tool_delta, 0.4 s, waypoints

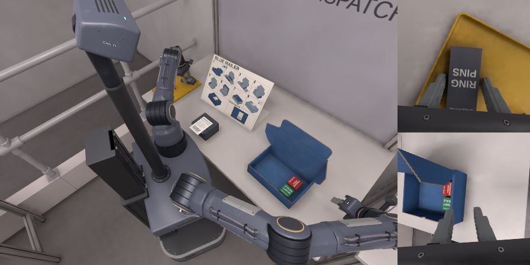R 440 831 254, -8 81 57, 68 47 -57, 30. L -174 1011 1231, 23 96 -12, -46 0 -89, 55. Base. Camera 1831, -7 80 59, 100 9 0

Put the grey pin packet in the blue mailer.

R500500500500501501500 L499500499500499501460 B500500500
